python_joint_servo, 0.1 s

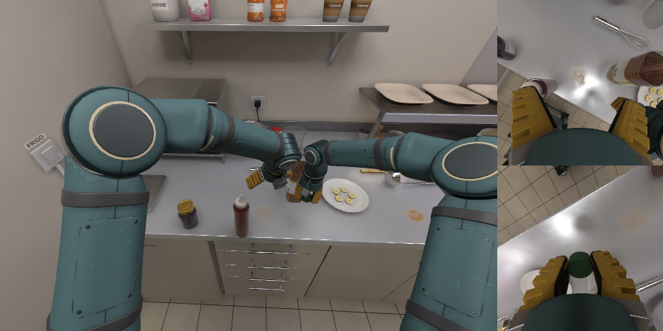R joints 19 44 28 95 -49 57 52, 586 -186 149, 0 0 -100, 30 95 0, 31. L joints -21 39 16 101 -63 53 -84, 566 -39 249, 42 12 -90, 37 -93 5, 87. Torso joints 188. Camera 94 4 714, 76 3 -65, 4 -100 0
right.servo_j([0.331, 0.761, 0.497, 1.664, -0.855, 0.998, 0.912])
right.gripper.move(0.031)
left.servo_j([-0.358, 0.689, 0.281, 1.761, -1.102, 0.928, -1.461])
left.gripper.move(0.087)
torso.move(0.188)

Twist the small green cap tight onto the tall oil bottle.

right.servo_j([0.361, 0.760, 0.595, 1.613, -0.867, 1.096, 0.495])
right.gripper.move(0.017)
left.servo_j([-0.359, 0.690, 0.280, 1.762, -1.103, 0.927, -1.460])
